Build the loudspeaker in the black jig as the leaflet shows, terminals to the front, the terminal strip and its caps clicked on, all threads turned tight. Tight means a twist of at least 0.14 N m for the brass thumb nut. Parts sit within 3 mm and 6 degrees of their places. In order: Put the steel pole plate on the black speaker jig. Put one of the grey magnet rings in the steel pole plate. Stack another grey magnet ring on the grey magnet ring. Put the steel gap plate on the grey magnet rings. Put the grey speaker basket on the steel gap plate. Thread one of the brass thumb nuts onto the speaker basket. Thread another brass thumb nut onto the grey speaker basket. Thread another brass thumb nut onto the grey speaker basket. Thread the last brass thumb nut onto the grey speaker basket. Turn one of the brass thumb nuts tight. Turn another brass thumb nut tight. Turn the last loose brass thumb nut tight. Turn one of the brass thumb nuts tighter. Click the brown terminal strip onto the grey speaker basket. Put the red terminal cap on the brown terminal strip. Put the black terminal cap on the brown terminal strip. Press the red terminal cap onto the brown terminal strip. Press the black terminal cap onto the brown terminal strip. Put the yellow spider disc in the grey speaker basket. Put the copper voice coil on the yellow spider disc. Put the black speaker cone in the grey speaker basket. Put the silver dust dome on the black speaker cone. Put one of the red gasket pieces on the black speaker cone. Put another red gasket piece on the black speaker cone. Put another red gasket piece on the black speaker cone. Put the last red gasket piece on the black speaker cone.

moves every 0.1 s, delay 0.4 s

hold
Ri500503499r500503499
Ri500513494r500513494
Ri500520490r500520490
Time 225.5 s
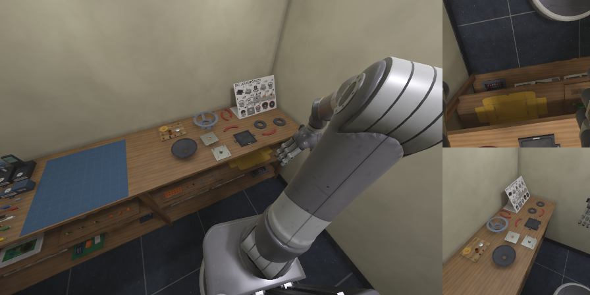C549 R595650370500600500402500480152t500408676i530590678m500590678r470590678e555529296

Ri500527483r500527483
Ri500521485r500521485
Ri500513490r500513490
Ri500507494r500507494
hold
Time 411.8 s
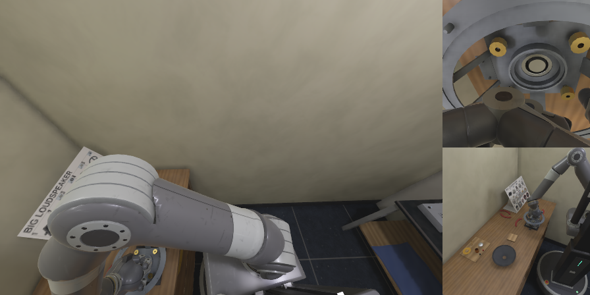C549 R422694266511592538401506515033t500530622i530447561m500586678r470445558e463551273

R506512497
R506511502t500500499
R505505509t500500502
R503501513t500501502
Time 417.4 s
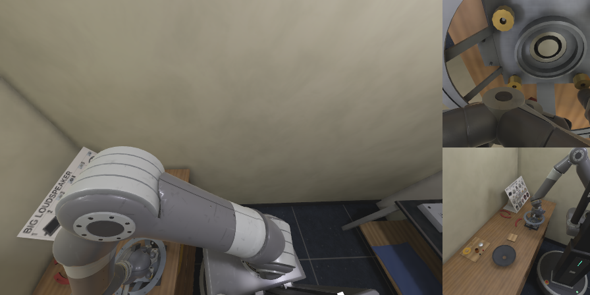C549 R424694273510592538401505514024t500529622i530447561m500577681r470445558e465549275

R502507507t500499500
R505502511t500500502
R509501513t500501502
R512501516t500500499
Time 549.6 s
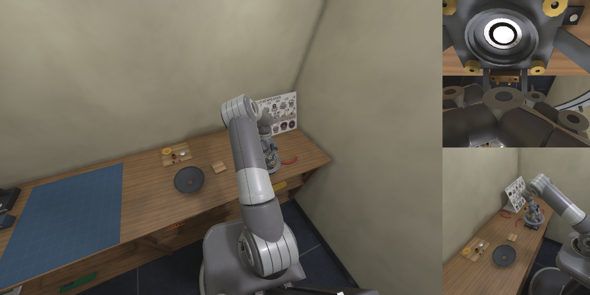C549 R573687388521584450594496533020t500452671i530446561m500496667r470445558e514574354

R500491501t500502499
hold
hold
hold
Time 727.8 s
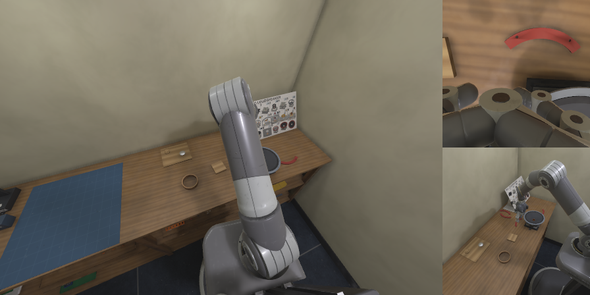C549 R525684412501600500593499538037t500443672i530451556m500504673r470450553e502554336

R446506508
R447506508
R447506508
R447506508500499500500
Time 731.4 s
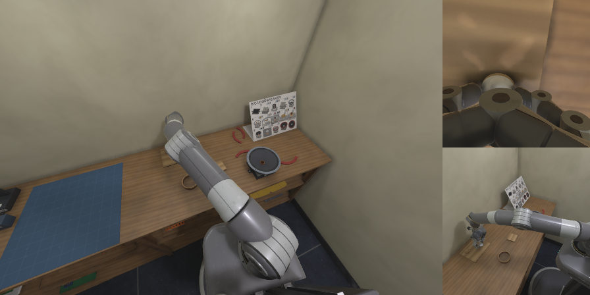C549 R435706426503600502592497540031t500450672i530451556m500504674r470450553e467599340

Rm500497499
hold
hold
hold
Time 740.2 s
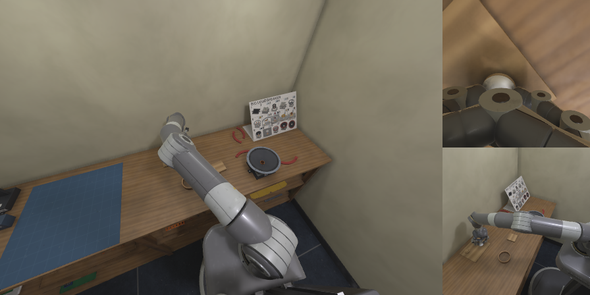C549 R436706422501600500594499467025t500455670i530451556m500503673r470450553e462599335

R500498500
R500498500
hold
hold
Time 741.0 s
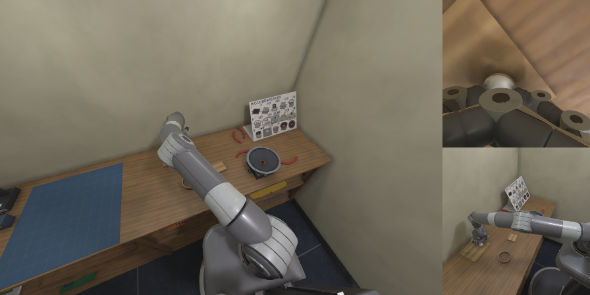C549 R436705423501600500594499467025t500455670i530451556m500503673r470450553e462598335

R505476499
R517468496
R531467493
R539468492
R543470492
R546474491
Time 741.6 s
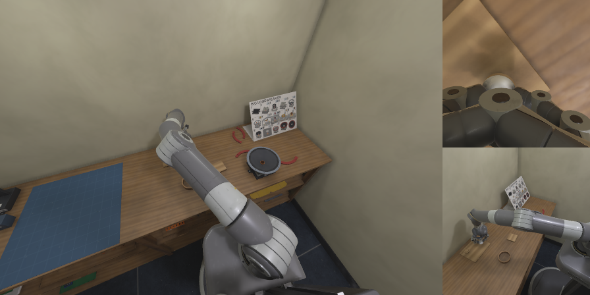C549 R439697422501600500594499467025t500455670i530451556m500503673r470450553e463590333

R547477490
R549480489
R550483490
R551487490
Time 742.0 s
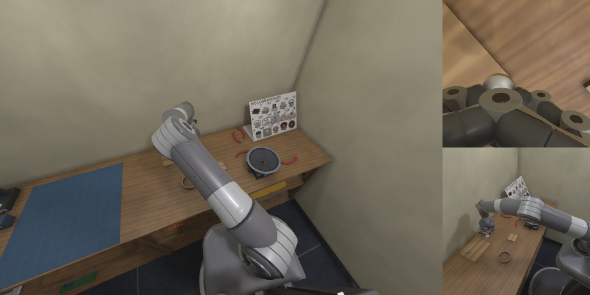C549 R457684418500600501594500467024t500455670i530451556m500503673r470450553e468573328

R552491490500500500500
R552495489
R552497489e516487500
R552499489
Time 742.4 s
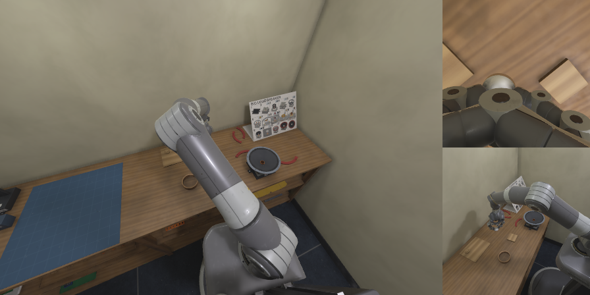C549 R482676412500600501594500467024t500455670i530451556m500503673r470450553e476561325

R552499489
R552500489
R552500489
R551500489
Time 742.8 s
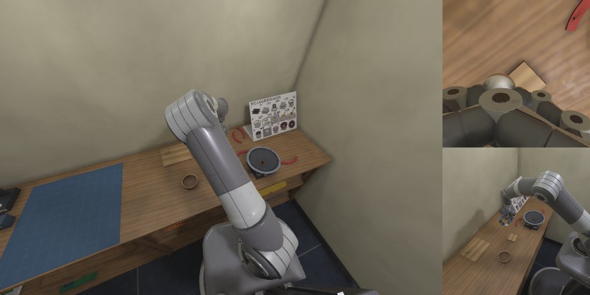C549 R505675407500600501594500467024t500455670i530451556m500503673r470450553e485554325

R551499489
R552499489
R552500489
R552500489
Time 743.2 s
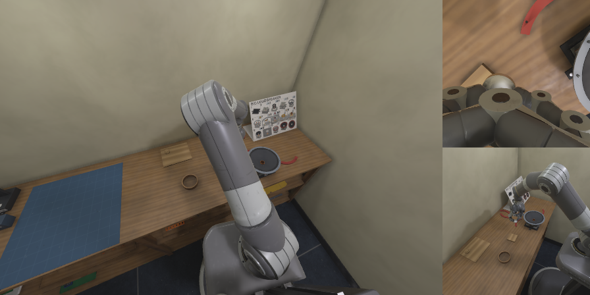C549 R527675403500600501594500467024t500455670i530451556m500503673r470450553e495549327

R552500489
R552500489
R550502489
R540515491
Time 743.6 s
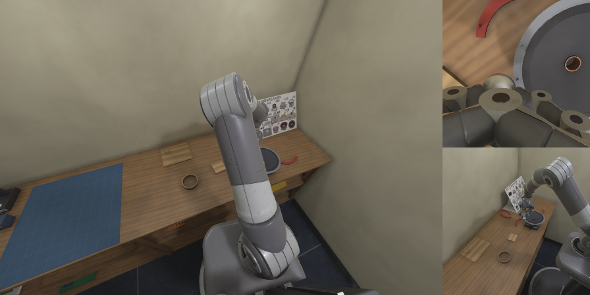C549 R547675398500600501594500467024t500455670i530451556m500503673r470450553e505547330

R528528494501500500500
R514531497
R504525499
R500514499
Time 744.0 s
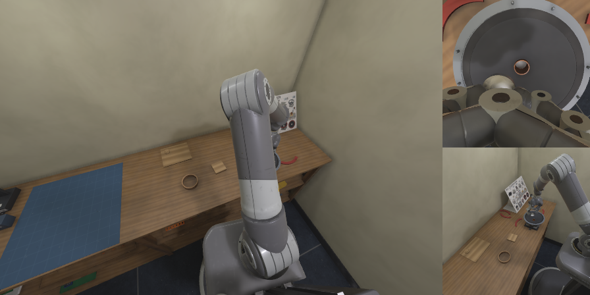C549 R568677394500600501594500467024t500455670i530451556m500503673r470450553e516548335

hold
hold
hold
hold
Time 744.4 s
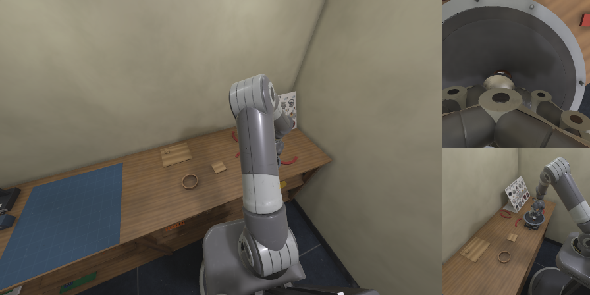C549 R572688393500600501594501467024t500455670i530451556m500503673r470450553e520553340

R499505500
R499510500501500500500
R500510501
R500506501
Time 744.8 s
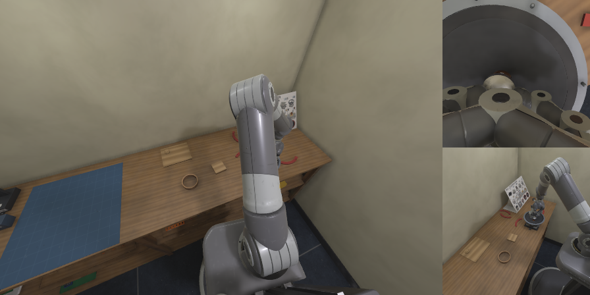C549 R572688393500600502594501467024t500455670i530451556m500503673r470450553e519553340

R500504500
R500503499
R500504500
R500504500
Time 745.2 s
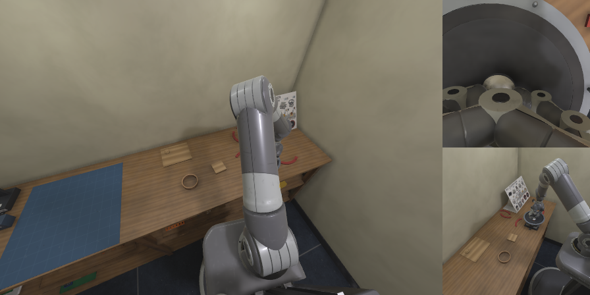C549 R572692393500600502594501467024t500455670i530451556m500503673r470450553e520554342

hold
hold
hold
Rt500496500i500500499m500502501r500500499
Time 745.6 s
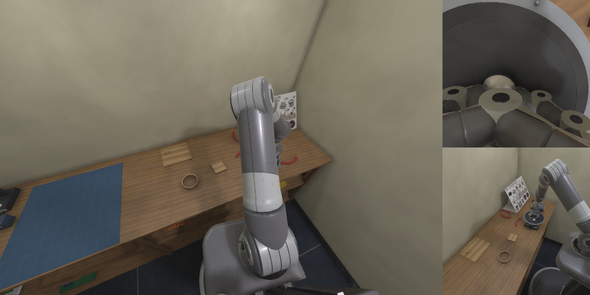C549 R572693393500600502594501467024t500455670i530451556m500503673r470450553e520555343

Rt500497500m500503502
Rt500497499m500504502
Rt500497499m500502501
Rt500496500
Rt500497500
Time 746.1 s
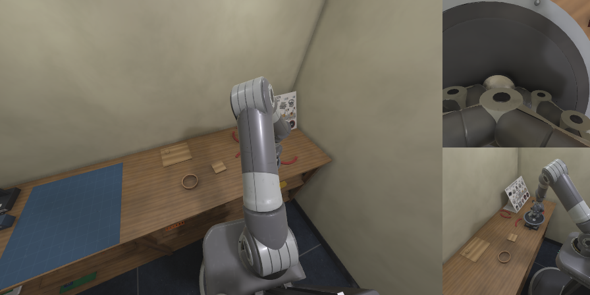C549 R572693393500600502594501467027t500454670i530449559m500504674r470447556e520555343

hold
hold
Rt500499500
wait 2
R500495500
R500489500
R500488500
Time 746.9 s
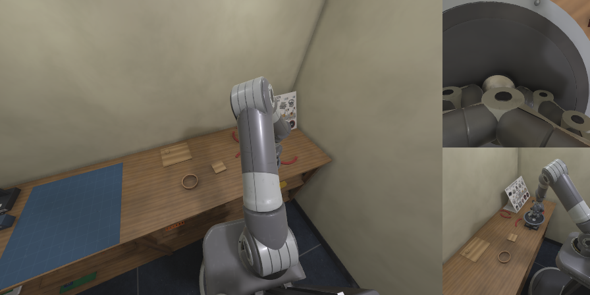C549 R572693393500600502594501467033t500449669i530448559m500506675r470447556e520555343

R500490500
hold
R500498500
hold
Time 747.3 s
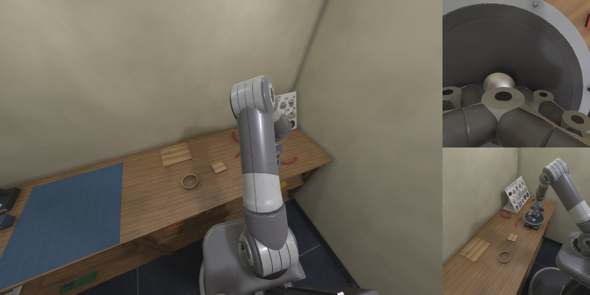C549 R572689393500600503594501467034t500449669i530448559m500506675r470447556e520553341

hold
hold
Rt500506500m500496498
hold
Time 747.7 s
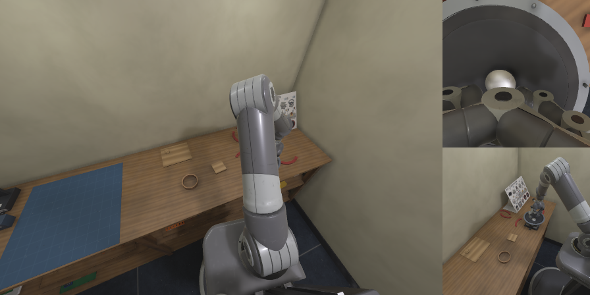C549 R572688393500600502594501467034t500449669i530448559m500506675r470447556e520553340

Rt500506500m500496498
Rt500506500
Rt500506500m500498499
Rt500506500
Rm500499499
hold
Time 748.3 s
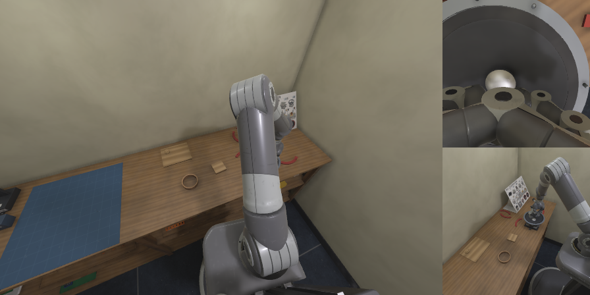C549 R572688393500600502594501467024t500455670i530448559m500502673r470447556e520553340

hold
R500486500t500504499m500499499
R501472502500499500500
R506468514500492500500
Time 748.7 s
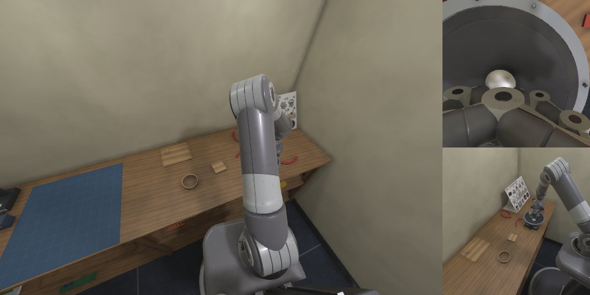C549 R572688393500600502594501467016t500461670i530448559m500501672r470447556e520553340

R513474528499484500500
R519485541498477500500
R522495548498472499500
R523499550499470499500
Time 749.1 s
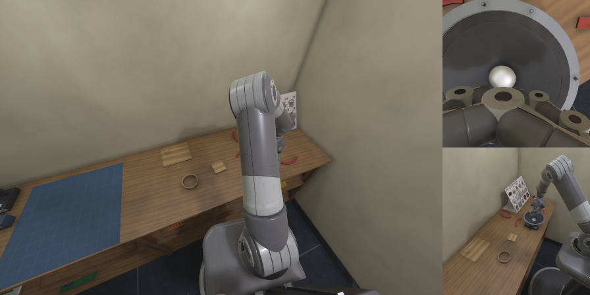C549 R573679396500600503596501472012t500464669i530448559m500500671r470447556e520549337

R522500550499470500500
R520500550499468500500
R514500549499465500500
R503500543500463500500
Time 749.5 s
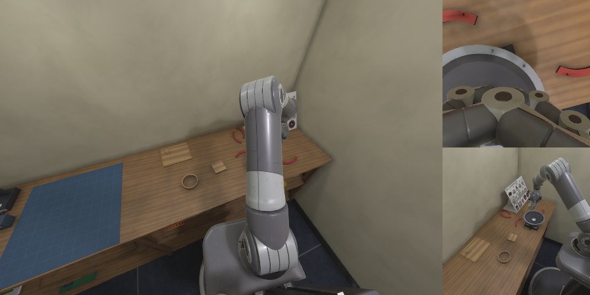C549 R582675415500600500599500511012t500464669i530448559m500500671r470447556e530558346

R492500534500462500500
R479499523499461501500
R467500513499462501500
R456500503499464501500
